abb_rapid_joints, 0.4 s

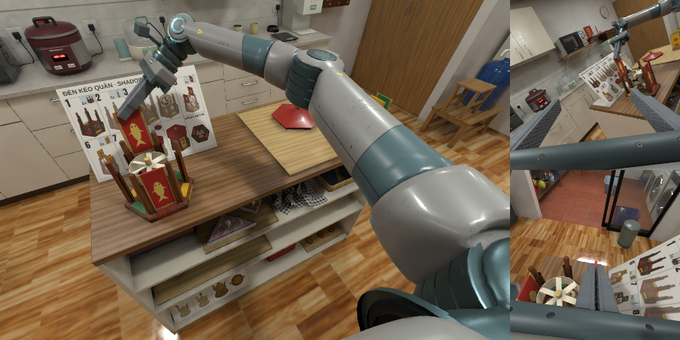R joints 91 21 -82 58 -49 68 -62, 763 20 257, -4 79 -61, 100 5 0, 3. L joints -3 40 54 119 -69 78 -53, 464 476 292, 75 -66 -7, -64 -70 -31, 128. Torso joints 724. Base. Head -28 45. Camera 127 -36 583, 63 -33 -70, -46 -89 0
T_ROB_R: MoveAbsJ [90.6,20.7,-82.4,57.7,-48.7,68.4,-62.1], vmax, fine, tool0;
T_ROB_R: g_MoveTo 2.8;
T_ROB_L: MoveAbsJ [-3.4,40.2,54.4,118.6,-69.0,77.9,-52.6], vmax, fine, tool0;
T_ROB_L: g_MoveTo 128.0;
Set_torso [724.5];
Set_base [0.0,0.0,0.0];
Set_head [-27.5,44.6];

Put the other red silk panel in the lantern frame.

T_ROB_R: MoveAbsJ [85.4,21.0,-84.4,58.3,-49.3,64.2,-66.5], vmax, fine, tool0;
T_ROB_R: g_MoveTo 0.0;
T_ROB_L: MoveAbsJ [-3.4,40.3,54.3,118.6,-69.0,77.8,-52.5], vmax, fine, tool0;
Set_base [0.0,0.1,0.0];
